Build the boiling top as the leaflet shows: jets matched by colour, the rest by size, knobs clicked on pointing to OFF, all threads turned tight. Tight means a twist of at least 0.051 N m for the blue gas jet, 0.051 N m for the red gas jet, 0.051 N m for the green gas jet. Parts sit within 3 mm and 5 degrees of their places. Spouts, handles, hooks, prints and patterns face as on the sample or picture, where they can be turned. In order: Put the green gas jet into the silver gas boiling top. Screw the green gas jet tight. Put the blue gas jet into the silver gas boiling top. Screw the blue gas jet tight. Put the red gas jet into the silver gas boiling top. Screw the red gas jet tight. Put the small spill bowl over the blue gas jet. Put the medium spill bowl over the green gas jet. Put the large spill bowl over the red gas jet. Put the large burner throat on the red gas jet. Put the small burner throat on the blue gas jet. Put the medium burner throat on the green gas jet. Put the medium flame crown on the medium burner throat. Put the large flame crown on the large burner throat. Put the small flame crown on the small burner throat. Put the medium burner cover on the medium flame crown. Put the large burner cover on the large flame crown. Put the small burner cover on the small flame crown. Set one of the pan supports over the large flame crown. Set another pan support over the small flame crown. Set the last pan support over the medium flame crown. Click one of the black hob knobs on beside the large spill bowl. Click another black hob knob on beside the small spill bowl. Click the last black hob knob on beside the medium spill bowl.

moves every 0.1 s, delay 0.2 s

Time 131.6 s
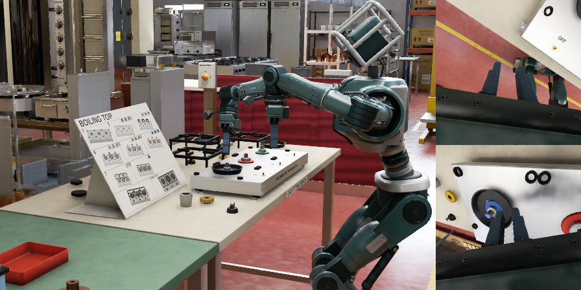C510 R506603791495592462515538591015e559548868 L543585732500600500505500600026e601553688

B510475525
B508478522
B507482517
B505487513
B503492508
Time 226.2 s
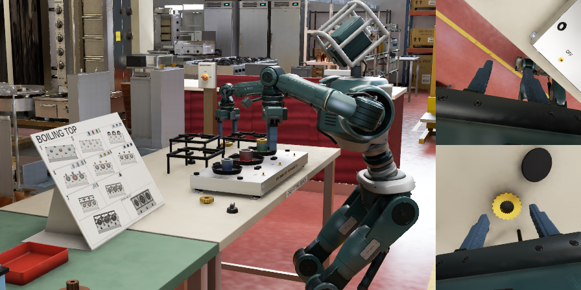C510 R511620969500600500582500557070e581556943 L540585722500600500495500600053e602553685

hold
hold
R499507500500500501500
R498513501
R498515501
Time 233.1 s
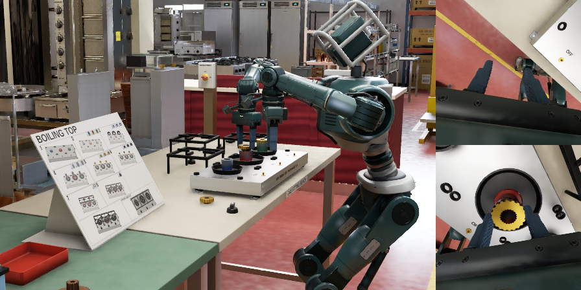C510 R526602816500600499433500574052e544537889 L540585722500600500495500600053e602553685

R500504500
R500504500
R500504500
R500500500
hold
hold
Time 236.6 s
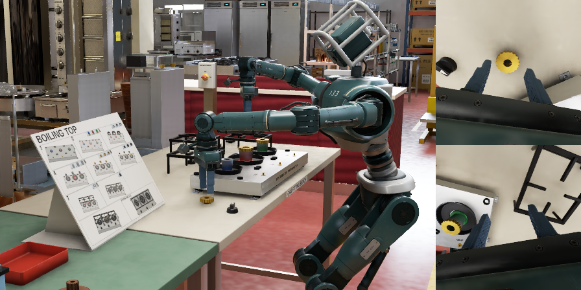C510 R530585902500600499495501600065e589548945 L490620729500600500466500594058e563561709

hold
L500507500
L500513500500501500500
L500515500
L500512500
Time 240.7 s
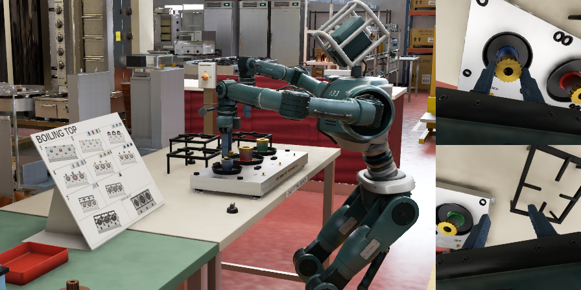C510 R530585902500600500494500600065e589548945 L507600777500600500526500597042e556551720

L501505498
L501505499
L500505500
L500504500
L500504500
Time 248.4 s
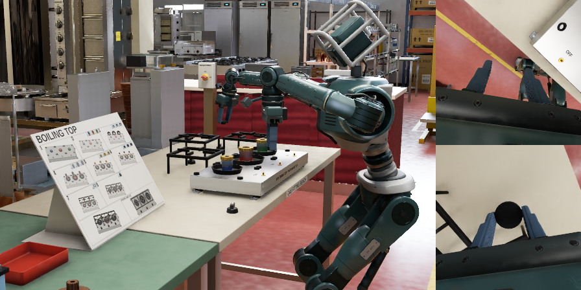C510 R505597955481597517563499578045e590553947 L540585722500600500495500600055e601554685

R500491442498487498500
R504492442498487499500
R507494442499486499500
R508494442499486499500
R507495442498485499500
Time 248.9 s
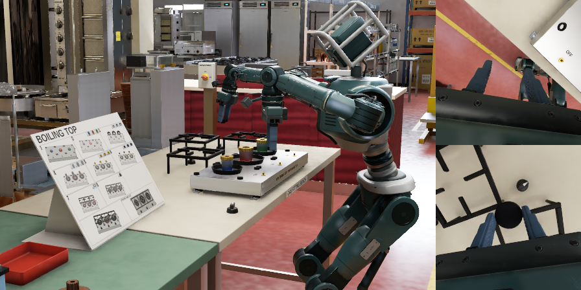C510 R506593928480597512545499589045e587551945 L540585722500600500495500600055e601554685

R503497441498485499500e483489490
R498498441499485499500e478485486
R495498441499485499500
R495499441499485500500
R495499441498485500500
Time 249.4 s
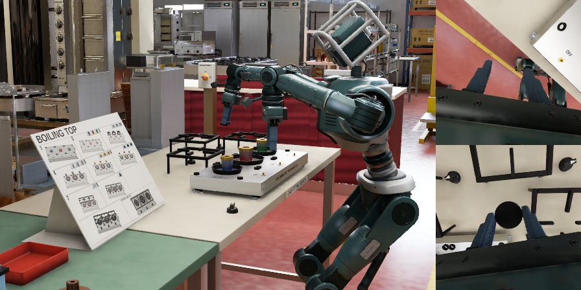C510 R507592897480598504519499598045e577545939 L540585722500600500495500600055e601554685

R495499441498485501500
R495499441499486501500e473489474
R496500441499486501500e473488470
R495499441499486501500
R495500442499486501500
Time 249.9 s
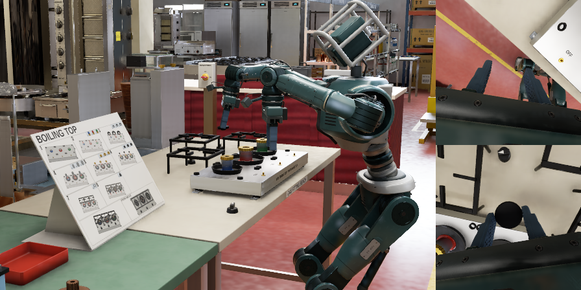C510 R504591866479598497492501600045e563540926 L540585722500600500495500600055e601554685

R495499441499486502500
R496499441499486502500
R495499441499487502500
R495500442499487502500e481497457
R495500441499488502500e484497455
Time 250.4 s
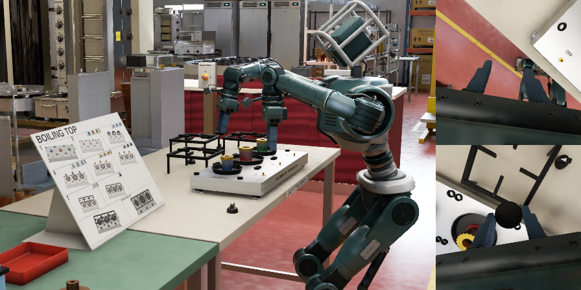C510 R502591835478597491468502595045e549538906 L540585722500600500495500600055e601554685

R496499441499488502500
R496499441499489502500
R495499442499490502500
R495499443500491502500
R496499447500492503500
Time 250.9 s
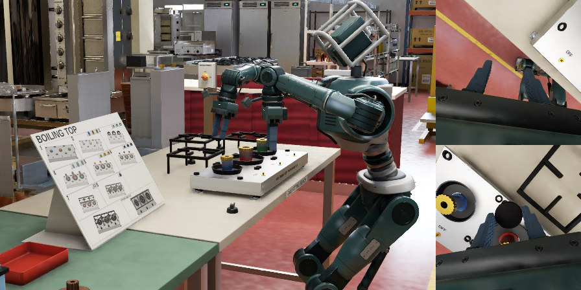C510 R499591804478596485449502586045e542538880 L540585722500600500495500600055e601554685

R497500456499493502500
R497499469499495502500
R498499484
R499499495
hold
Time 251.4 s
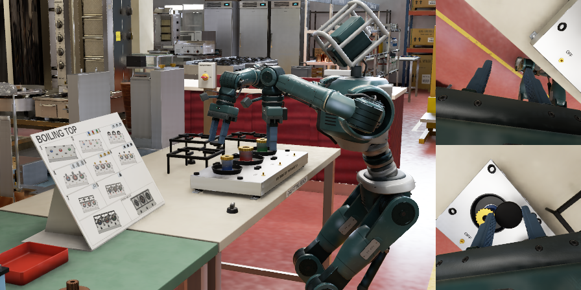C510 R498591784477596482440500580045e542541861 L540585722500600500495500600055e601554685

hold
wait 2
B500501498
B499503493
B498507486
B496511478
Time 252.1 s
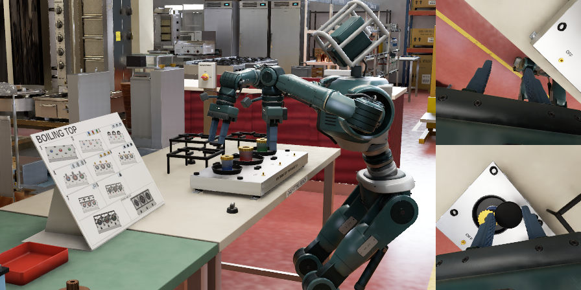C510 R497591784476596482440500580045e543541862 L540585722500600500495500600055e600554685

B495514469
B495517462
B494521455
B493524449
B493527442
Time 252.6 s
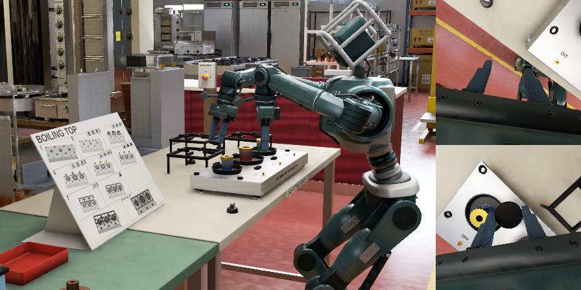C510 R497591791475595485449500586045e551541864 L533585726500600500505500600055e587554682

B492530436
B491532431
B491534427
B491536423
B491538420
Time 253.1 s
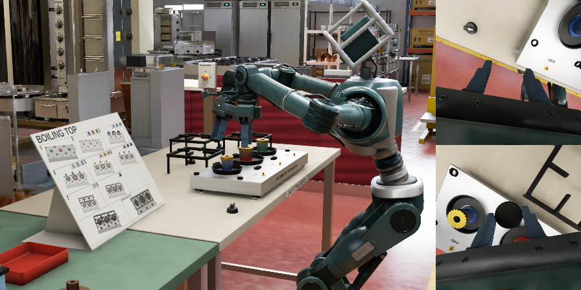C510 R499591807472596491470500595045e569541866 L519585735500600500528500596055e561554680

B490539418
B490540416
B490540414
B490540413
B490540413
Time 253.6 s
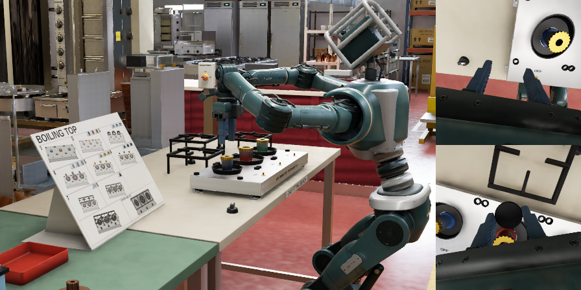C510 R506591826470595500499500600045e591541862 L504585752500600500555500584055e527554687

B490540415
B490539417
B490538420
B491536423
B491534427
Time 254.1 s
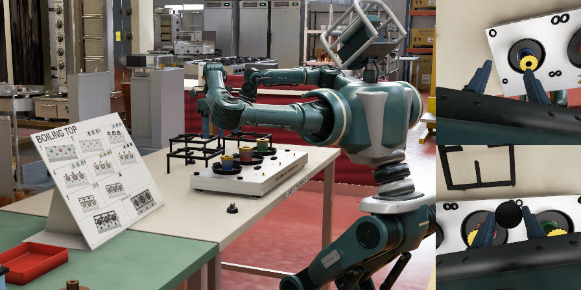C510 R520591843472596509530500595045e611541851 L494585773500600500578500563055e497554704

B491532432
B492529437
B493527443
B493524449
B494521455
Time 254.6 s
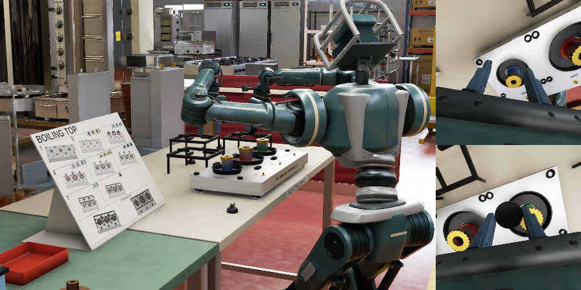C510 R534591853475595516553500585045e624541839 L492585792500600500591500541055e478554724

B495517462
B496514470
B497510478
B498507485
hold
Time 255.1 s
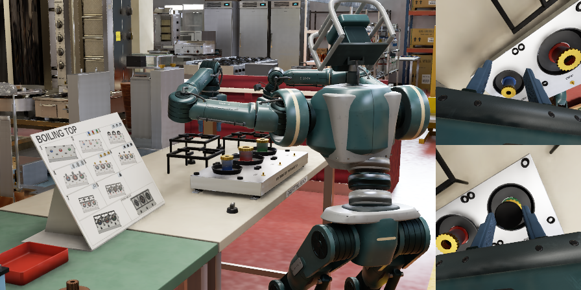C510 R543591858477596519565500576045e629541831 L493585803500600500596500527055e470554736

hold
hold
hold
hold
R497503498500499500500
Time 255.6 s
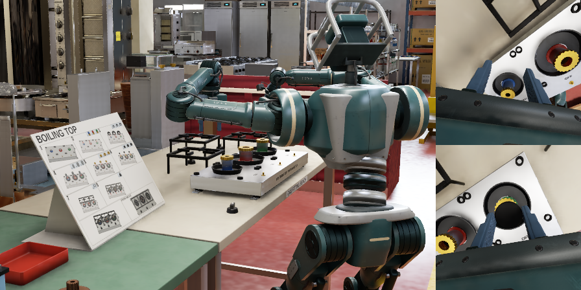C510 R545591858478596520566500575045e630541830 L493585804500600500597500526055e469554737

R494507497500497501500
R495511497500497501500
R498512498500497501500
R499508499
R500502500
hold
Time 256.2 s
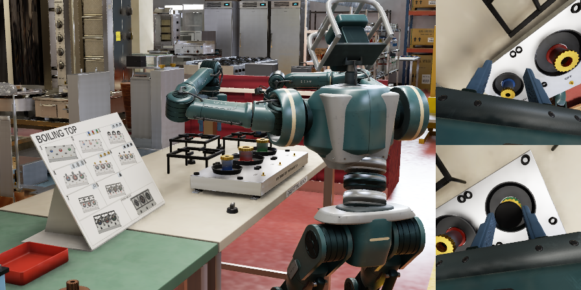C510 R543596857476595519563501578045e629544831 L493585804500600500597500526055e469554737

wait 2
R500500500
R500501501
R500503501
R500504501
R500504500
R500504500
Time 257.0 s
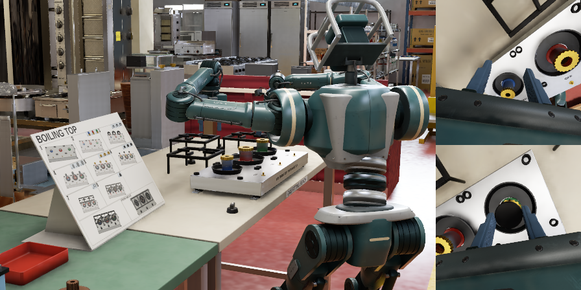C510 R543597857476595519563501578045e629544831 L493585804500600500597500526055e469554737

R500505500
R500505500
R501504500
R501504500
R500504500
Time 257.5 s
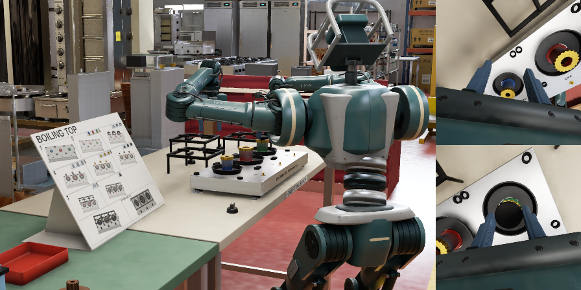C510 R543599857476595519563501578045e629545831 L493585804500600500597500526055e469554737

R500503500
R500500500
hold
hold
hold
hold
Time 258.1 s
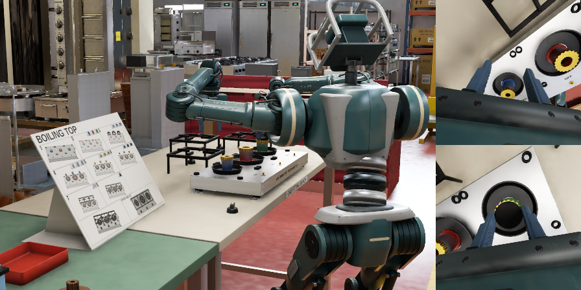C510 R543600857476595519563501578045e629545831 L493585804500600500597500526055e469554737

hold
R500500500500500500513
hold
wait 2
R500498500 L498500500500499500514
R502487500 L486500502499495501500
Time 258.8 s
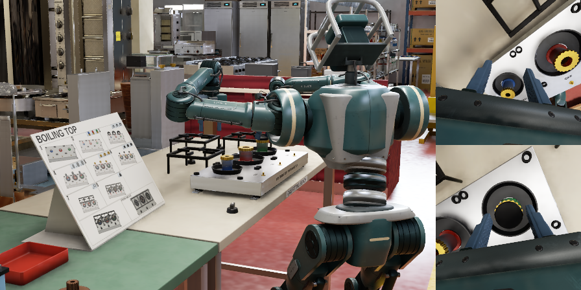C510 R543600857476595519563501578058e629545831 L493585804500600500597500526055e469554737

R506476500500501500500 L471500503498489502500
R522472499499503499500 L457500500497483503500
R539475498497505499500 L447500496496478504500
R551481497496506499500 L443500493496476505500
R555488497496507498500 L443500490497475506500
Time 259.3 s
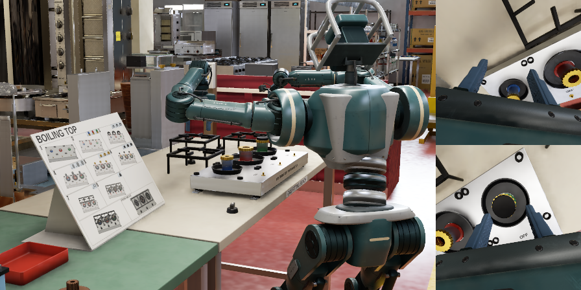C510 R552589857477596518566502575058e638539832 L476585804497600496588505547069e469555736

R557493497496508497500 L444500486497475507500
R558495496495508498500 L444500482497475508500
R558497496495509498500 L445500479497474508500
R558498497495509497500 L446500477498473508500
R558499497495509496500 L447501474498474509500e500497497
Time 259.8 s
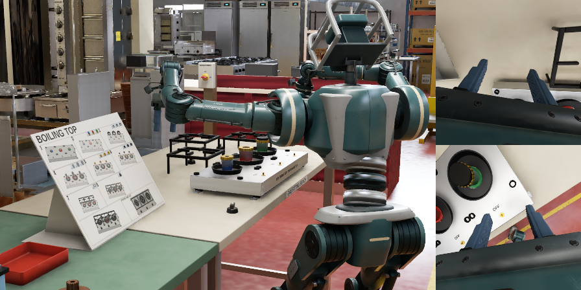C510 R584585855483598514577505563058e665536833 L444585796489598486553518583069e469556735

R558500497495509497500 L448501471498474510500e500497497
R558500496495510497500 L450501469499474511500e500499496
R558500496495510496500 L451503467500473512500e500501496
R557500497496510496500e541503481 L453505466500473512500
R558501497496509496500e541504478 L455508464500473512500
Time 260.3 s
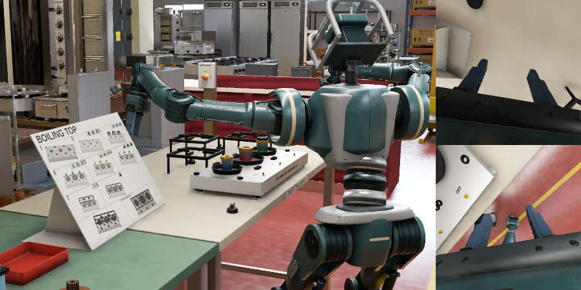C510 R611585853489599508586505551058e689538827 L420585782481596478510524596069e469555734

R558500497496509497500 L457512462501474513500
R557500496496509497500 L458516461501474514500
R557500496497508496500 L461523462501474514500
R557500497497508496500 L465529465502475514500
R556500497497507497500 L471537469502477514500
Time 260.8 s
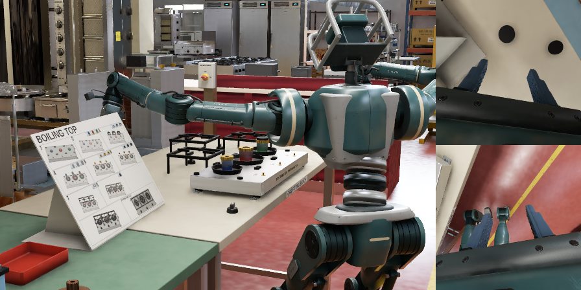C510 R641585851495600504593503536058e709543815 L398593763474591468459520589069e469557733

R553500497498506497500 L477543475502479514500
R542500498499505497500 L485546483502482513500
R531500499499503498500 L491543489502485510500
R517500500 L496533495502490507500
R506500500 L499522498502494504500
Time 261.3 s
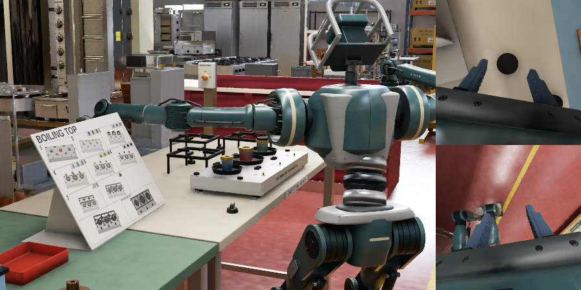C510 R666585850500600501597500526058e721550803 L387614751467586461428504569069e469563732

L500511499501497502500
hold
hold
hold
hold
L498507498500501500500
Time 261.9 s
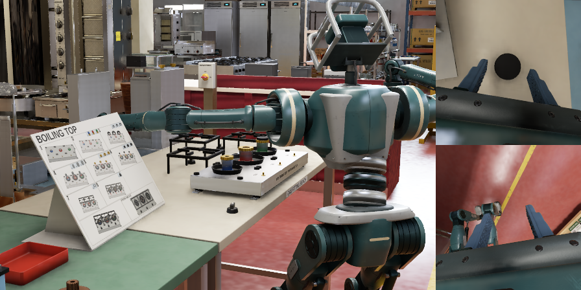C510 R667585850500600500597500526058e721550802 L387620750466585460424500564069e469564732

L496513496
L496512496
L498507498
L499506498
L498506498
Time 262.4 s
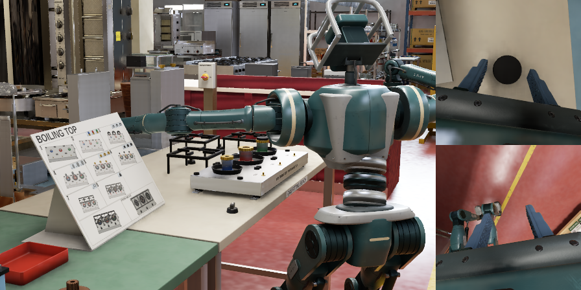C510 R667585850500600500597500526058e721550802 L386625749466585460424500565069e469566733

L498504499
hold
hold
L500500500501500500460
L500500500501500500460
L500500500500500500460
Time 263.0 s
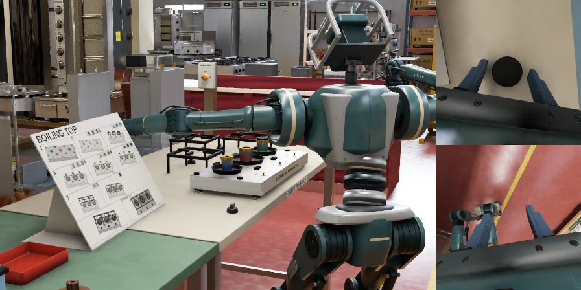C510 R667585850500600500597500526058e721550802 L385626748466585460424500565069e469567734

L500500500500500500460
L500500500500500500460
L500500500500500500490
L500500500500500500490
L500500500500500500490
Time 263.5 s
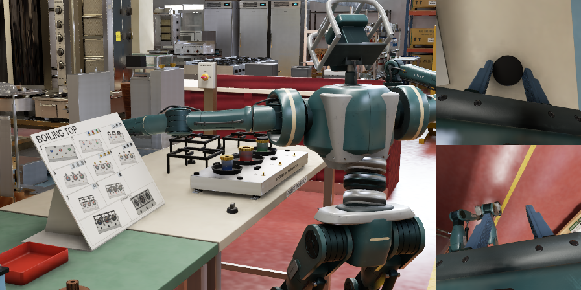C510 R667585850500600500597500526058e721550802 L385626748466586461424499565051e469567734

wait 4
L499487502500502499500
L498472505500505498500
L501460513501508496500
L506456523502511495500
L513459534502514495500
L518466540501515495500
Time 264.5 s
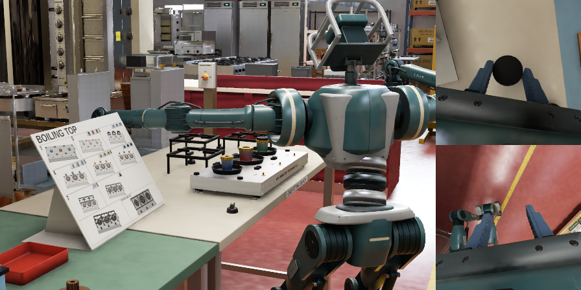C510 R667585850500600500597500526058e721550802 L386612754466588466432502573051e469562734

L523474544501515495500
L527480546502515495500
L530485545502515495500e501494503
L532488545502515495500e502492504
L535491544502515496500e500494505
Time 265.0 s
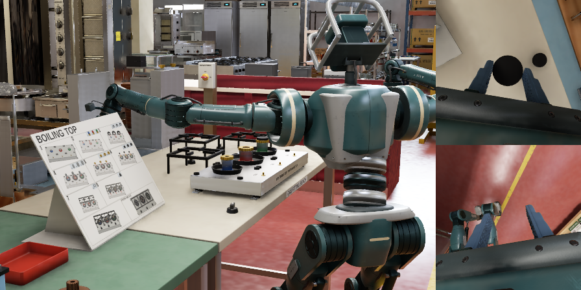C510 R667585850500600500597500526058e721550802 L398598776466592478455505589051e469558735

L538493543502515497500
R500499500500501500500 L540494540503515497500
L542495537503515497500
L545496534502516497500
L546497531502516498500
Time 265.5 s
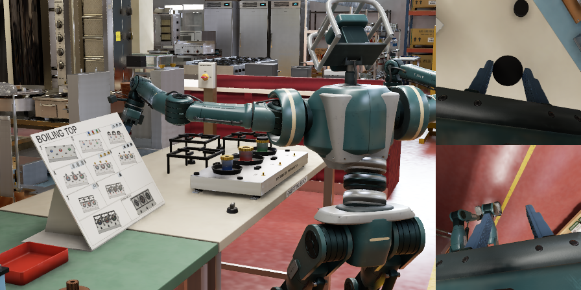C510 R667585850500600500597500525058e721550802 L419595798467594491481503598051e469557736

L548497529502515498500
L549498526502515499500
L552499524503516499500
L553499520503516500500
L554499516503516500500
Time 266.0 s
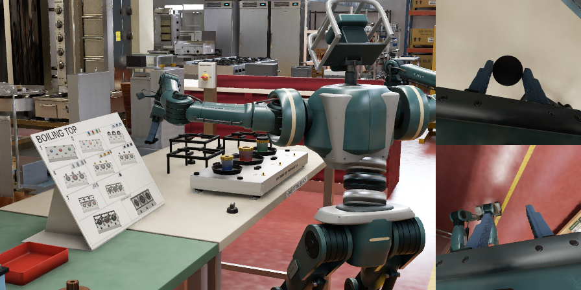C510 R667585850500600500597500525058e721550802 L445594812469595504510500599051e469557737

L554499513502517500500e500498500
L554499510502517501500e500497501
L555499507503517502500e500498501
L556499502503517502500e500499501
L555499498503518502500e500499501
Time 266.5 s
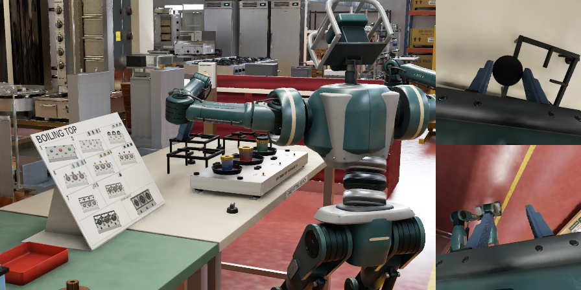C510 R667585850500600500597500525058e721550802 L473594818470594517540496592051e469557738

R500500500 L555500494503519503500e500497501
L554500490504520505500
L553500486504523506500
L551501486504524507500
L549502499504520507500
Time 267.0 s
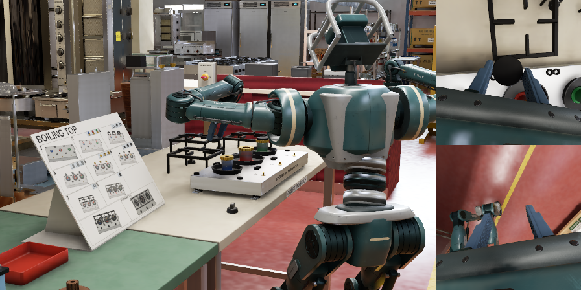C510 R667585850500600500597500525058e721550802 L502594814472590534570495571051e469556739

L546502513503515506500
L538504518502511504500
L527505513501507502500
L514503506501503501500
L505500502
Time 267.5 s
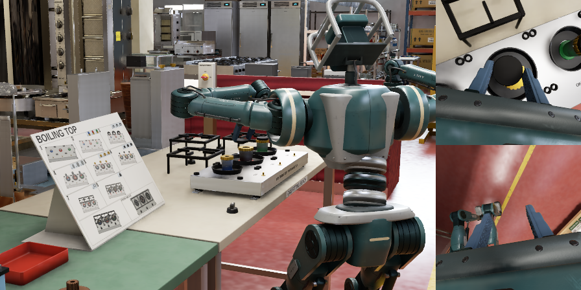C510 R667585850500600500597500525058e721550802 L524596817474585545586500550051e473554755

hold
L500500500
hold
L501501499
L502502497499500500500e501497501
L503504497e501498502
L502504498e501498501
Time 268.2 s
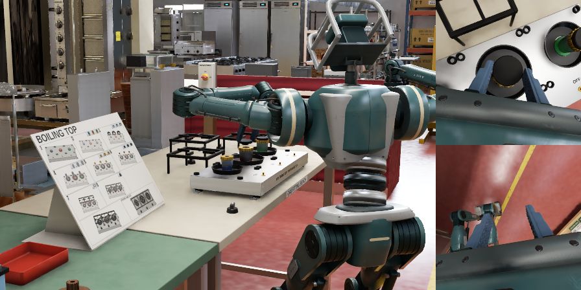C510 R667585850500600500597500525058e721550802 L525596818474585546587500550051e473553757

L501504499e500500500
L500504500
L500505500
L499505500
L500504499
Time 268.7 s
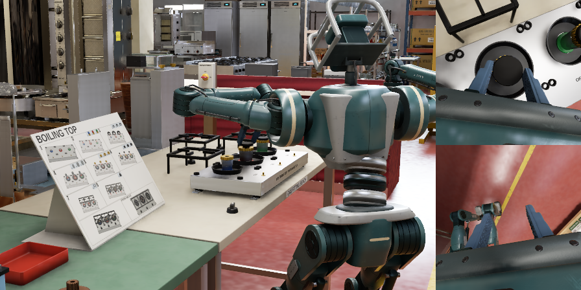C510 R667585850500600500597500525058e721550802 L526599817474586545587500550051e474554757

L500504499
L500504500
L500500500500500500500
hold
hold
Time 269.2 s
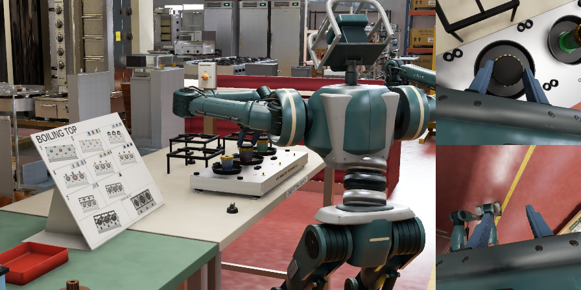C510 R667585850500600500597500525058e721550802 L526600817474585546587500550051e473554757

hold
hold
hold
L500500500499500500513
hold
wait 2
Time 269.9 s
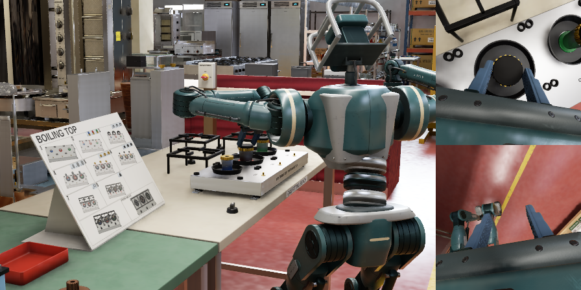C510 R667585850500600500597500525058e721550802 L526600817474586545587500550060e473554757

L500499500
L498490500
L495478499500499500500
L480474495500497501500
L462477491500495501495
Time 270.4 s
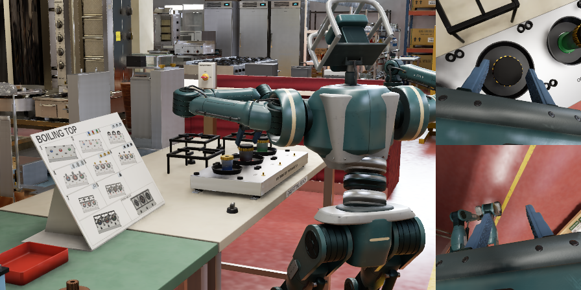C510 R667585850500600500597500525058e721550802 L525596817474586544586500550064e473553756

L449483495500493501500
L446488502499491501500
L447492512499490502500
L448495519500490502500
L446497520500490502500e500499496
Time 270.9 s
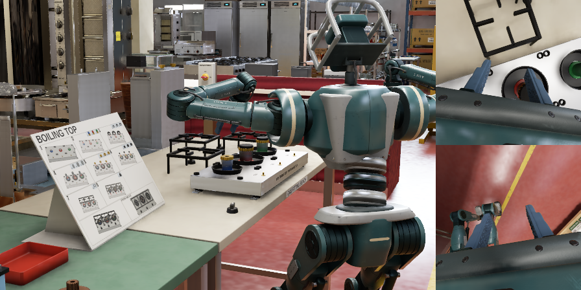C510 R667585850500600500597500525058e721550802 L501587817467585540579502561059e470555740

L445498518500490502500
L445497514501491502500
L444499511501491502500
L443499508501491503500
L443500506501492503500
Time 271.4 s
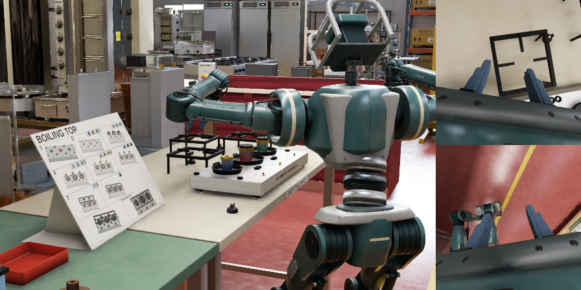C510 R667585850500600500597500525058e721550802 L472586826458584534567504574059e469556738

L443500502501492503500
L443500499501492502500
L443501495502492502500
L444502493502492503500
L444502490502492503500e500500498
